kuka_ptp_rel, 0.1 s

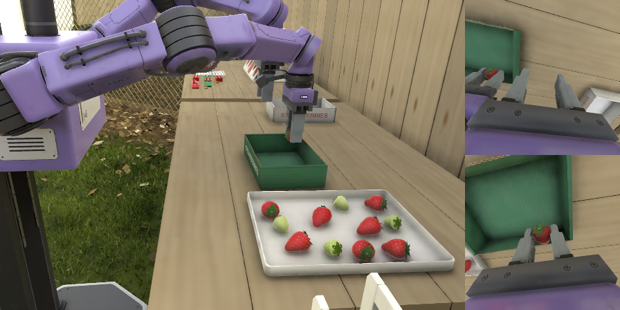R joints 111 1 59 51 -24 -98 71, 614 -26 69, 0 0 -100, 0 100 0, 31. L joints 132 14 48 75 -14 -94 69, 562 98 142, 0 0 -100, 0 100 0, 50. Torso joints 600. Camera 341 -865 364, 13 92 -38, 99 -13 3

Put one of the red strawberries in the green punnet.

R: PTP_REL {A1 -0.58, A2 0.07, A3 -0.66, A4 0.63, A5 -0.72, A6 1.60, A7 -0.43}
R: GRIP(30.5)
L: PTP_REL {A1 0.07, A2 0.00, A3 0.01, A4 0.10, A5 -0.01, A6 0.03, A7 0.05}
